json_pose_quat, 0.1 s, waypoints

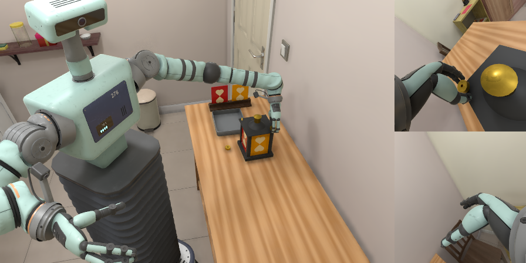R 446 -340 582, 61 74 -27, 77 -63 1, 81, tips 13 -10 103, 18 89 104, 3 90 105. L 464 530 177, -1 0 -100, -57 82 0, 33, tips 13 -16 105, 20 -62 105, 5 -62 105. Base. Camera 709 -501 1008, -41 65 -63, 87 49 -6
{"right": {"position": [0.446, -0.340, 0.582], "rotation": [0.257, -0.718, -0.342, -0.549], "gripper": 0.081, "thumb": [0.013, -0.010, 0.103], "index": [0.018, 0.089, 0.104], "middle": [0.003, 0.090, 0.105]}, "left": {"position": [0.464, 0.530, 0.177], "rotation": [0.002, 0.299, -0.954, -0.002], "gripper": 0.033, "thumb": [0.013, -0.016, 0.105], "index": [0.020, -0.062, 0.105], "middle": [0.005, -0.062, 0.105]}, "base": [0.000, 0.000, 0.000]}

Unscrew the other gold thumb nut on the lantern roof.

{"right": {"position": [0.447, -0.341, 0.581], "rotation": [0.258, -0.718, -0.341, -0.549]}, "left": {"position": [0.464, 0.529, 0.176], "rotation": [0.003, 0.299, -0.954, -0.002], "gripper": 0.023, "thumb": [0.013, -0.022, 0.105], "index": [0.020, -0.058, 0.105], "middle": [0.005, -0.058, 0.105]}}
